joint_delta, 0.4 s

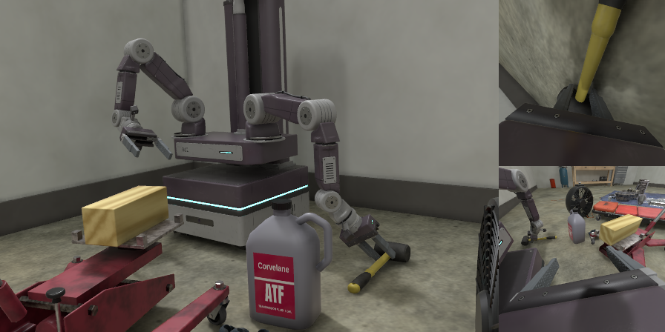R joints 17 33 136 82 67 0, 372 -34 360, 23 88 -41, 97 -16 20, 110. L joints 71 86 92 69 -42 48, 36 618 29, -50 46 -73, -1 -85 -53, 38. Torso joints 19. Camera 1341 1178 560, -76 -63 -17, -63 77 -5

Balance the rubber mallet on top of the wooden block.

R500499500500500501500 L501503499495497506462
